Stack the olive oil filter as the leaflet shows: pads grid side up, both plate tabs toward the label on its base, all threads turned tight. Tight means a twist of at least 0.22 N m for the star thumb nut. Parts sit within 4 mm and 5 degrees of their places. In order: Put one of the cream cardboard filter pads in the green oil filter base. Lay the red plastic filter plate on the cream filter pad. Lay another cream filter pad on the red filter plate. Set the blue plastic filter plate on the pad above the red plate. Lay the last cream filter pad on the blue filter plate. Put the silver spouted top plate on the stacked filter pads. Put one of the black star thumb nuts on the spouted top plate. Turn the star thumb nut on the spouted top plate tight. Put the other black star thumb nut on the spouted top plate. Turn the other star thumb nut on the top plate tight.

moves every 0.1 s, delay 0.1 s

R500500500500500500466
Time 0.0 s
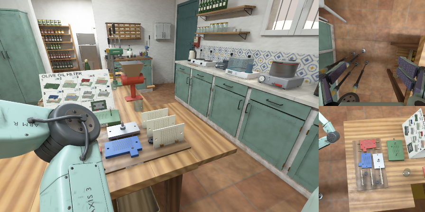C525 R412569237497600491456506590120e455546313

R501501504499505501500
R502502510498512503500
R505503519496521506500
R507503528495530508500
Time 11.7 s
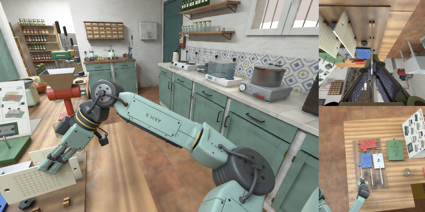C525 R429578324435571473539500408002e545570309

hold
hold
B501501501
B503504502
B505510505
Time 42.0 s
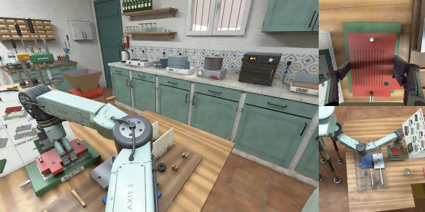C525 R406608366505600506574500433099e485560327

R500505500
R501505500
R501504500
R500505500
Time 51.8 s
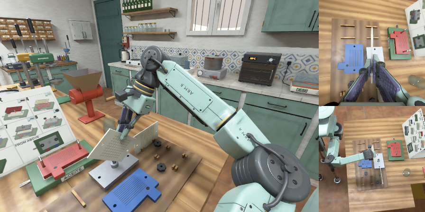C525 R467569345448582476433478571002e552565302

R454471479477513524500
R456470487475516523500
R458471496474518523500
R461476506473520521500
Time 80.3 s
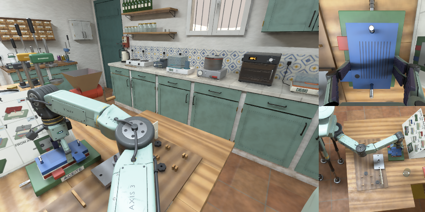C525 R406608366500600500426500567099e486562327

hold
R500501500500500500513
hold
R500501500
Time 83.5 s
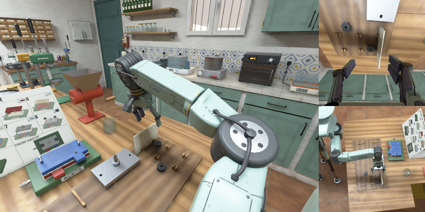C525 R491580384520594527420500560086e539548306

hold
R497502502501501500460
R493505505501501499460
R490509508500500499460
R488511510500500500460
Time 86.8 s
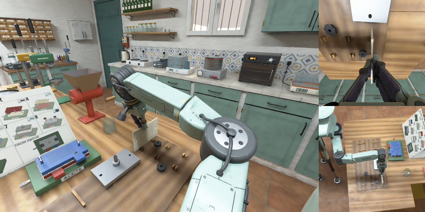C525 R482588389517595527423496564003e534552311

R473469496500511520500
R468469494499515526500
R464470492498519530500
R463471490496522531500
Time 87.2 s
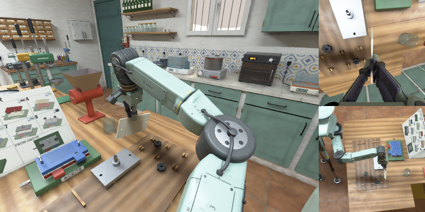C525 R470575387490596526443473577002e533552311

R464472487493523531500
R466473485491524531500
R468476485489525531500
R469478484487525530500
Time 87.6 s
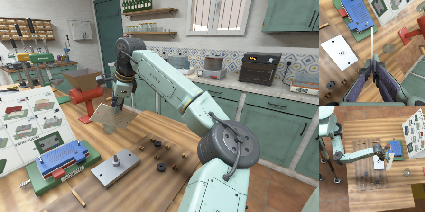C525 R456564381458588524486467594002e536555311

R470482483484525530500
R472485483483524530500e515521498
R474488483481524530500
R475492484479523529500
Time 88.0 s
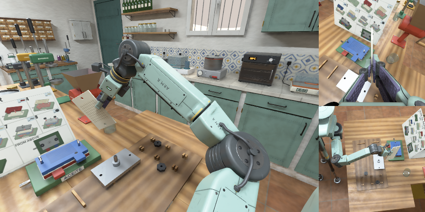C525 R444557375434570525529494595002e542563310

R475497483477523529500
R476502484476521528500
R476509484474520529500
R477515485472519529500
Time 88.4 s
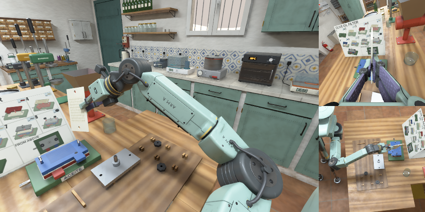C525 R434557368417549528550541576002e549572306

R478523486471518528500
R478530487469516527500
R478540488468514527500
R480544490470512525500
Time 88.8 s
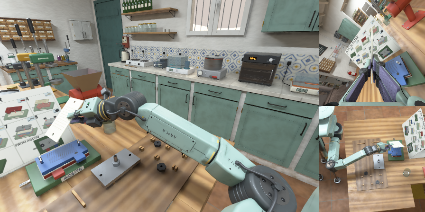C525 R424569363409527533539584537002e555580302

R483545492473509521500
R486543493477507517500e503501497
R488540494480505514500e499525503
R490534495484503511500e496550504
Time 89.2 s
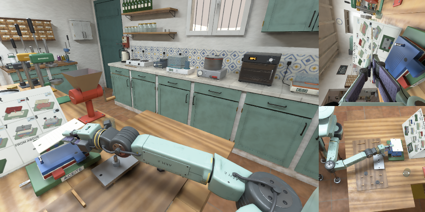C525 R418585360408514536516599503002e557584301

R493528497489502507500e494552503
R497517499495502503500e496529500
R499510499498501501500e497513500
hold
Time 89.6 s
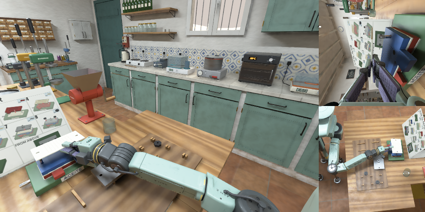C525 R416594359408511537509599492002e555600301

R500501500
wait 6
R500501500
R500503500
R500505500
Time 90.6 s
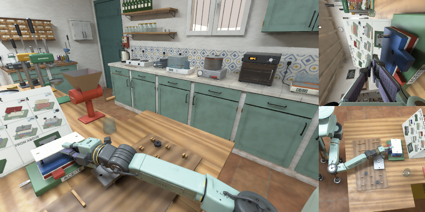C525 R416594359408511536509599492002e555600301

R500505500
R501505500499500500500
R501505500
R500505500
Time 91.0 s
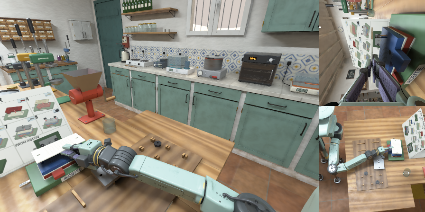C525 R417596359408512536509599491002e555601301

R500506500500500499500
R500506500
R500505500500500499500
R500505500500500498500
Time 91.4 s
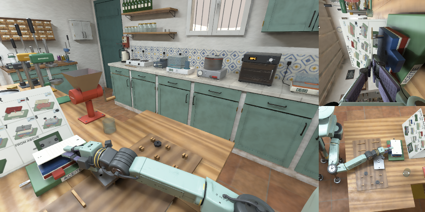C525 R417599359408513537510599491002e555603301

R500505500500500497500
R500504500500500497500
R499503500501500497500
R499502500501500497500
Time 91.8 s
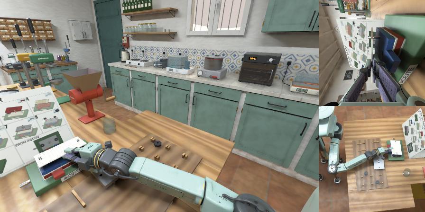C525 R417600359408516537513599491003e555602301

R500502500500500497500
hold
hold
hold
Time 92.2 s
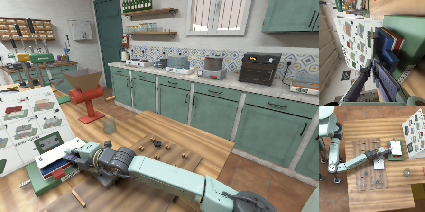C525 R417601359409518537516598492003e555600301

R500500500501500500510
R500500500501500500507
R500500499500500500500
hold
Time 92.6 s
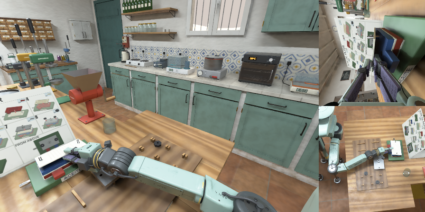C525 R417601359409518537516598493013e555601301

hold
R502500499
R506500497e506493495
R510499494
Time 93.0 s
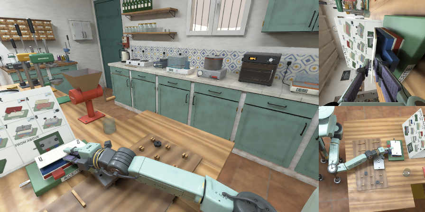C525 R417601359409518537516598492013e556600300

R514498492
R515494492
R515489492499500499500
R514483494498502496500
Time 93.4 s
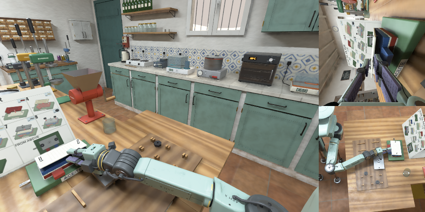C525 R423599356409518537516598492013e561594295

R515479496497505492540
R517478499494508487540e504453493
R519478503491510482540
R521479505487511479540
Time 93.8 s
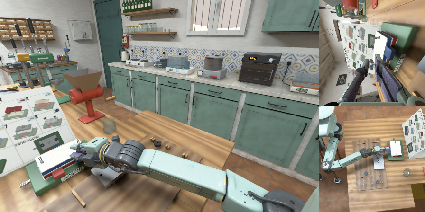C525 R430591355416533543529594484021e563576292

R525481507485511477540
R530484507483509475540
R532489505481506476540e482468507
R534497502480504476540e480484516
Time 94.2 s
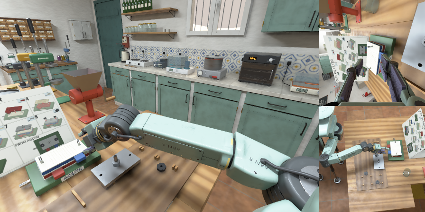C525 R441584357439567542553574459056e557554291

R534507499480502476540e480496522
R531516497480501475540e476500527
R525522497481501475536e471499529
R518526500483502475500e467503532
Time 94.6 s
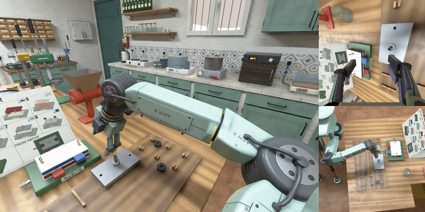C525 R454587356466592521571540442091e548554301

R514526503485502476500e465503531
R509521505488501481500
R505516505492501486500
R502509502496501492500
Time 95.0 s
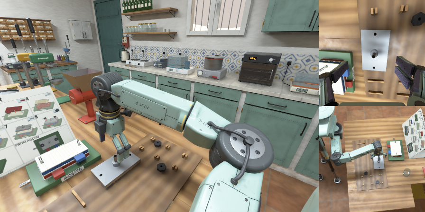C525 R459596357495600502576505436114e536553310

R501504501
hold
hold
hold
